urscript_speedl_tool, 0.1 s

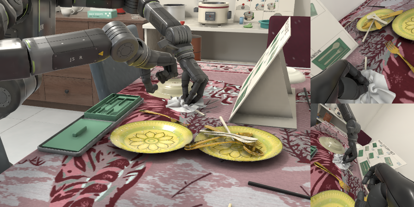R 11 309 1048, 22 94 26, 60 -34 73, 8, tips 18 31 107, 18 64 108, 6 43 74, -10 40 66, -21 39 60. L 105 427 1283, -21 97 -9, -75 -10 65, 0, tips 15 -41 125, 24 -50 126, 3 -46 125, -10 -43 56, -22 -42 51. Base. Camera 1197, 0 32 95, 100 1 0

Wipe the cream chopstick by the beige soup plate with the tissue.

speedl(in_tool([0.000, 0.000, 0.000, 0.00, 0.00, 0.00]), a=5) # right
rq_move(235) # right
set_thumb([0.000, 0.000, 0.000]) # right
set_index([0.000, 0.000, 0.000]) # right
set_middle([0.000, 0.000, 0.000]) # right
set_ring([0.000, 0.000, 0.000]) # right
set_little([0.000, 0.000, 0.000]) # right
speedl(in_tool([0.038, -0.071, -0.001, 0.00, 0.00, 0.00]), a=5) # left
rq_move(255) # left
set_thumb([0.000, 0.000, 0.000]) # left
set_index([0.000, 0.000, 0.000]) # left
set_middle([0.000, 0.000, 0.000]) # left
set_ring([0.000, 0.000, 0.000]) # left
set_little([0.000, 0.000, 0.000]) # left
set_base([0.000, 0.000, 0.00])
